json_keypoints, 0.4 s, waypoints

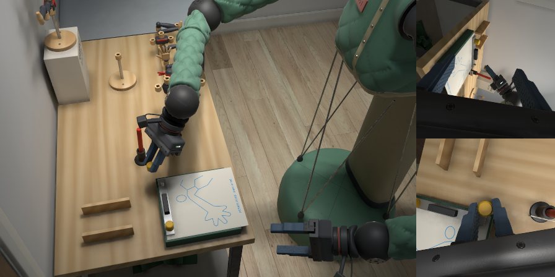R 840 233 110, 49 22 -84, 41 -91 0, 21. L 581 546 150, 89 -37 -26, 24 -10 97, 88. Base. Camera 855 989 1071, -15 -64 -75, -98 22 1
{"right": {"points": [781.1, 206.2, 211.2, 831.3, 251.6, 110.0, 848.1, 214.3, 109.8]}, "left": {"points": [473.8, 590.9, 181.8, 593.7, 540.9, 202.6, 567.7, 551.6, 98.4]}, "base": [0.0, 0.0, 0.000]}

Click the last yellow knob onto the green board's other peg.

{"right": {"points": [757.3, 230.8, 184.1, 811.6, 267.1, 82.9, 820.1, 248.3, 82.8]}, "left": {"points": [473.9, 590.5, 182.0, 593.8, 540.4, 202.8, 567.8, 551.2, 98.6]}, "base": [0.0, -0.7, 0.000]}
